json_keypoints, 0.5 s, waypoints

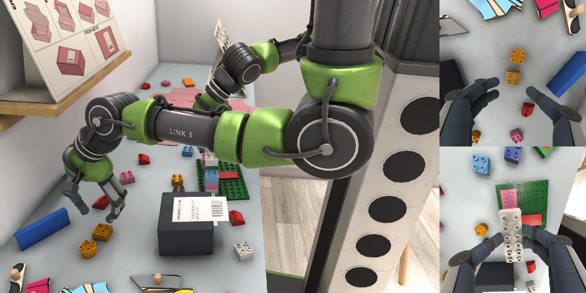R 256 -96 850, 0 0 -100, -95 -31 0, 25, tips 0 -22 144, 12 20 146, -12 20 146. L 434 168 823, 0 0 -100, 100 2 0, 44, tips 0 31 145, 12 -30 146, -12 -30 146. Base. Camera 103 622 1281, 15 -85 -50, -98 -20 3
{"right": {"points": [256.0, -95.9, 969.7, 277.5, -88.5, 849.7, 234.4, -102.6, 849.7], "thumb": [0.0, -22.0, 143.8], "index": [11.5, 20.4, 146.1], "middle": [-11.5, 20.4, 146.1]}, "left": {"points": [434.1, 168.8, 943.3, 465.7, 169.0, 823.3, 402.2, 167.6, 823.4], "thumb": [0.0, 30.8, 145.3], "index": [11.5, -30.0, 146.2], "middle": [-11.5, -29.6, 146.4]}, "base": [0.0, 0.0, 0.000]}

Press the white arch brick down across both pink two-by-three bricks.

{"right": {"points": [263.7, -99.6, 944.1, 272.0, -91.4, 823.7, 243.0, -100.9, 824.9], "thumb": [0.0, 3.9, 132.4], "index": [11.5, -1.2, 137.5], "middle": [-11.5, -2.3, 137.2]}, "left": {"points": [434.1, 168.8, 943.3, 465.7, 169.0, 823.3, 402.2, 167.6, 823.3], "thumb": [0.0, 30.1, 145.3], "index": [11.5, -30.2, 146.2], "middle": [-11.5, -29.8, 146.4]}}
